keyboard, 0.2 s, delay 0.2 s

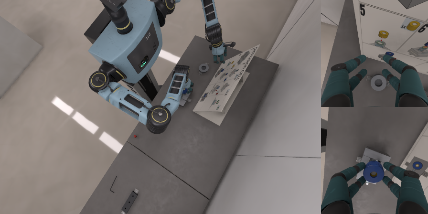R -22 897 397, 0 100 0, 98 0 -19, 37, tips 18 -27 131, 19 27 131, -19 26 131, -19 -27 131. L 221 870 577, 32 94 -11, -31 0 -95, 36, tips 19 26 131, 19 -26 131, -19 -25 131, -19 26 131. Base. Camera 995, -18 94 30, 98 19 0

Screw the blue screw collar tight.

R> e10 x12 thumb 0 3 0 index 0 -2 0 middle 0 -2 0 ring 0 -3 0
